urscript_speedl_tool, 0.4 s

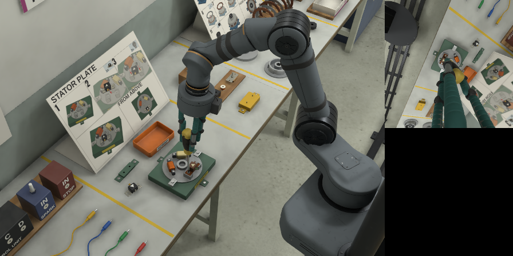R 2 1069 937, -8 100 -5, -79 -10 -61, 37. Base. Camera 1274, 0 73 68, 100 -1 0

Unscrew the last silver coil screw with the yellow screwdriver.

speedl(in_tool([0.000, 0.007, -0.009, 0.00, 0.00, 0.00]), a=5)
rq_move(212)
set_base([0.000, 0.000, 0.000])
